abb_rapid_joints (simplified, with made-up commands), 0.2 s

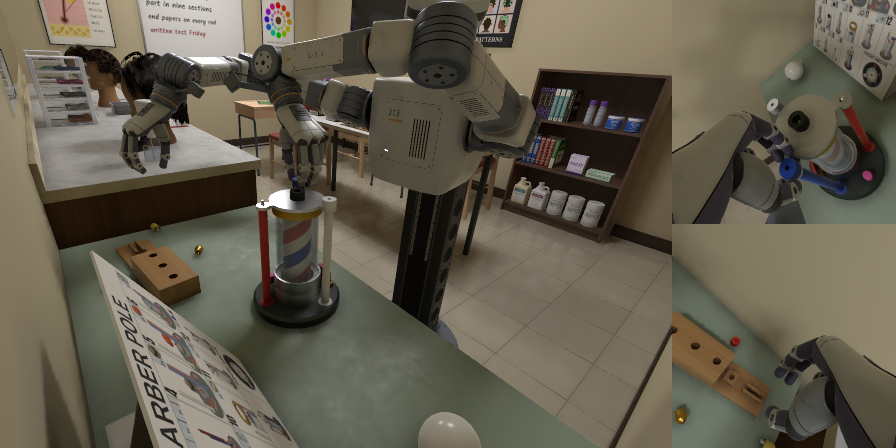R joints 121 63 -117 93 85 -57 32, 621 -381 223, 0 0 -100, 100 0 0, 34, tips 15 22 124, 24 71 125, 6 71 125, -10 40 66, -21 39 60. L joints 118 -6 -104 79 108 -114 158, 480 -37 249, 0 0 -100, -16 -99 0, 28, tips 15 -25 125, 24 -68 126, 6 -69 126, -10 -40 66, -22 -39 59. Torso joints 575. Base. Camera 932 446 470, -69 -58 -44, -66 75 5
T_ROB_R: MoveAbsJ [120.8,63.1,-117.5,92.8,84.7,-57.2,31.9], v10, fine, tool0;
T_ROB_R: g_MoveTo 33.7;
T_ROB_R: Set_thumb [15.1,22.4,124.1];
T_ROB_R: Set_index [24.1,71.1,125.3];
T_ROB_R: Set_middle [5.9,70.9,125.4];
T_ROB_R: Set_ring [-9.6,40.4,65.9];
T_ROB_R: Set_little [-21.4,39.2,59.8];
T_ROB_L: MoveAbsJ [118.2,-5.9,-104.3,79.3,107.7,-114.5,157.6], v10, fine, tool0;
T_ROB_L: g_MoveTo 28.5;
T_ROB_L: Set_thumb [15.1,-25.0,124.6];
T_ROB_L: Set_index [23.8,-68.2,125.8];
T_ROB_L: Set_middle [6.4,-68.7,125.6];
T_ROB_L: Set_ring [-10.0,-39.9,65.7];
T_ROB_L: Set_little [-21.6,-39.2,59.1];
Set_torso [574.5];
Set_base [0.0,0.0,0.0];

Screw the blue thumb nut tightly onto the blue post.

T_ROB_R: Set_thumb [14.4,22.5,124.1];
T_ROB_R: Set_index [24.0,71.0,125.3];
T_ROB_R: Set_ring [-9.6,40.4,66.0];
T_ROB_R: Set_little [-21.2,39.2,59.8];
T_ROB_L: MoveAbsJ [118.3,-5.4,-104.1,80.9,106.0,-113.8,154.4], v40, fine, tool0;
T_ROB_L: g_MoveTo 16.3;
T_ROB_L: Set_thumb [15.1,-31.0,124.6];
T_ROB_L: Set_index [23.8,-61.2,125.8];
T_ROB_L: Set_middle [6.4,-62.7,125.6];
T_ROB_L: Set_ring [-10.1,-39.8,65.7];
T_ROB_L: Set_little [-21.3,-39.5,58.5];
